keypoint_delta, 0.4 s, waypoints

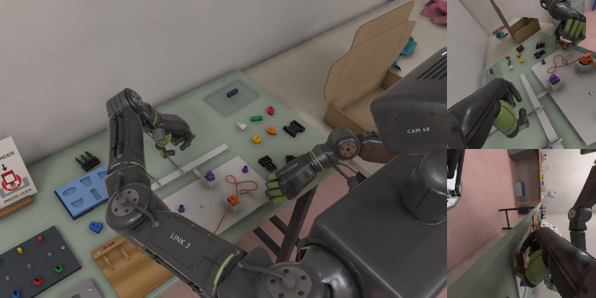R 184 883 667, -60 74 30, -50 -5 -86, 2, tips 18 33 106, 19 57 108, 7 44 66, -10 41 59, -22 41 54. L -56 845 748, 10 99 -7, -78 3 -63, 6, tips 17 -32 107, 18 -63 108, 6 -43 74, -10 -40 66, -21 -39 59. Base. Camera 901, 6 74 67, 100 -8 0

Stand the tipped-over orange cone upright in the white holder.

R479479514542535471542533481t500501498i500497498m500500500r500499500l500500500 L500501500497500499503500505t500501500i499500500m500500500r500500500l500500500 B500500500
